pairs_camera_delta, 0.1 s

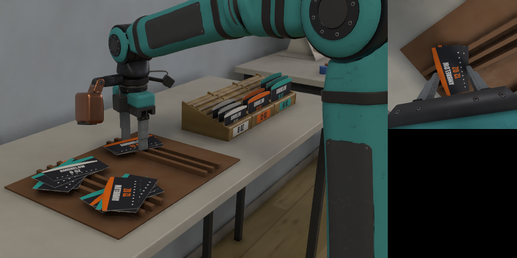R -139 25 1101, -2 94 34, 61 28 -74, 65. Camera 430, 2 -94 -34

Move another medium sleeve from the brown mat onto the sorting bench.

position x=+8 y=-9 z=-5 rotation rx=-0.1 ry=+1.6 rz=+0.6 grip=-8
